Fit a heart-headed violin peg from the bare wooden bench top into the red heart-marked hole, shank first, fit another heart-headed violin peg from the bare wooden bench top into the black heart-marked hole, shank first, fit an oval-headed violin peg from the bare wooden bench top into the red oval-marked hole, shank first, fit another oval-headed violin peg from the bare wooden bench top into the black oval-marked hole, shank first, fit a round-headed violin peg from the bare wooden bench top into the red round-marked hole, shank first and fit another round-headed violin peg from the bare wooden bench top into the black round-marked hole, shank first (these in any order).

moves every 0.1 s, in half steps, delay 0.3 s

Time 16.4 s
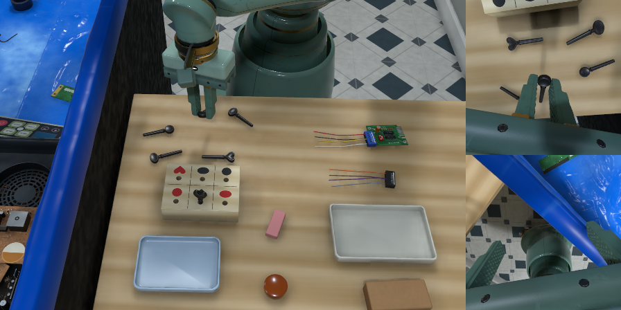C553 R457630456500600501418500557110e425576520 L493661396503597478406511534017e562595421

L485470431441492512500
L484472424441492512500
L481478418440492513500
L481490415444492512500e460530512
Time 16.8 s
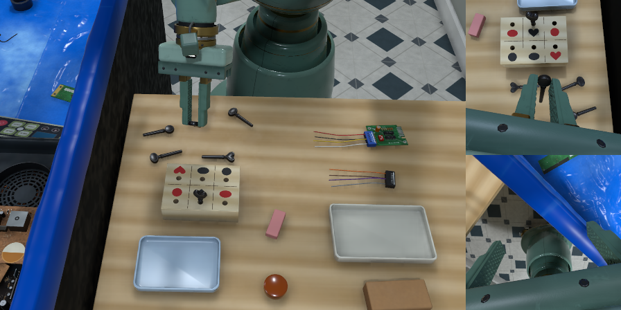C553 R457630456500600501418500557110e425576520 L490655384498581442404514523017e562592421

L482502420453492510500
L488514441471496507500
L495522467487500503500
L500518484
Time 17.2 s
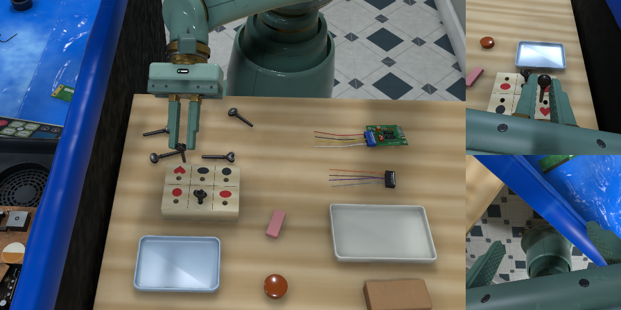C553 R457630456500600501418499557110e425576520 L485650364496546411401511510017e552599424

L500512494
L502506499
hold
hold
